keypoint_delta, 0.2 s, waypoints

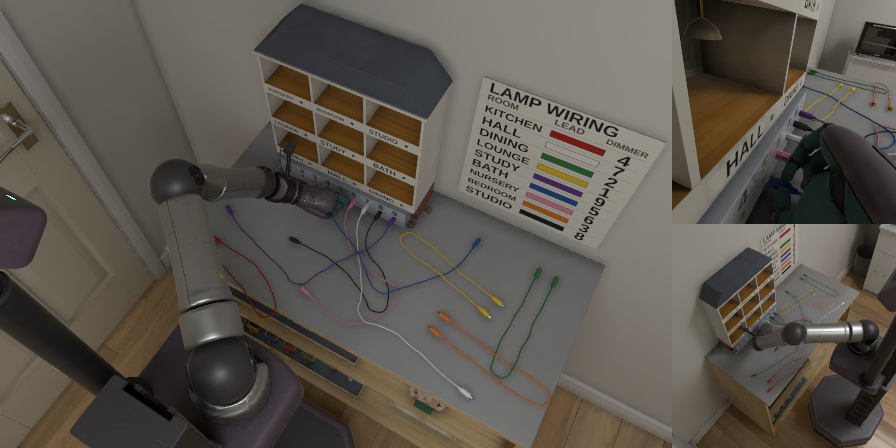R -57 1307 876, 39 85 36, 87 -21 -45, 1, tips 17 35 106, 18 57 108, 7 45 62, -10 43 56, -22 42 51. Base. Camera 1327, -4 85 52, 100 5 0

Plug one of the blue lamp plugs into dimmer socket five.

R502498505504499499496501503t503517490i504484489m500500500r500500500l501500500 B500500500
